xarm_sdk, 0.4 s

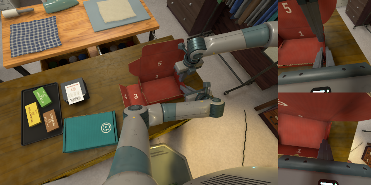R 558 -150 89, 1 -9 -100, 11 -99 9, 0. L 522 -162 52, 74 5 -67, 11 -99 5, 9. Base. Camera 214 212 781, 40 -14 -91, -21 -98 5
right.set_servo_cartesian([557.5, -149.6, 88.6, 175.1, 0.1, 6.5])
right.set_gripper_position(0)
left.set_servo_cartesian([521.6, -161.7, 52.2, 175.7, -47.9, 9.4])
left.set_gripper_position(61)
base.move(0.0, 0.0, 0.0)

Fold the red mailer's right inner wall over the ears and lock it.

right.set_servo_cartesian([557.6, -151.7, 70.8, 175.1, 0.1, 6.5])
right.set_gripper_position(3)
left.set_servo_cartesian([522.4, -161.4, 51.4, 173.9, -47.9, 11.4])
left.set_gripper_position(35)
base.move(0.0, -0.1, 0.0)
